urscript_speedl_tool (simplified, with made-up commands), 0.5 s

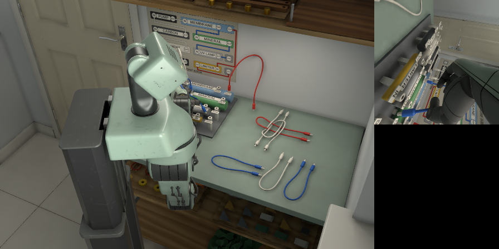R -23 1098 1471, 60 47 64, -73 0 68, 14, tips 23 32 128, 23 80 130, 8 52 89, -13 49 80. Base. Camera 1249, -3 65 76, 100 4 0

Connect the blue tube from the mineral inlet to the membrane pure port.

speedl(in_tool([0.024, 0.049, -0.031, 0.52, -0.02, 0.28]), a=5)
rq_move(225)
set_thumb([-0.002, 0.002, 0.000])
set_index([0.000, 0.000, 0.000])
set_middle([0.000, 0.000, 0.000])
set_ring([0.000, 0.000, 0.000])
set_base([0.000, 0.000, 0.000])
